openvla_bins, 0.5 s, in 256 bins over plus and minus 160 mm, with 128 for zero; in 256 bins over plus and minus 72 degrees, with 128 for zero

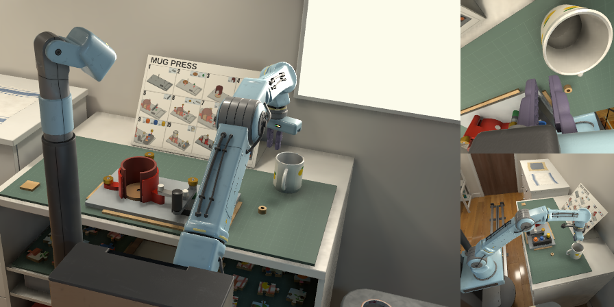R 118 -29 1716, -6 89 46, 85 28 -44, 14. Base. Camera 1762, 5 -89 -46

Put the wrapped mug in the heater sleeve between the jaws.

138 131 140 128 128 128 49 128 128 128
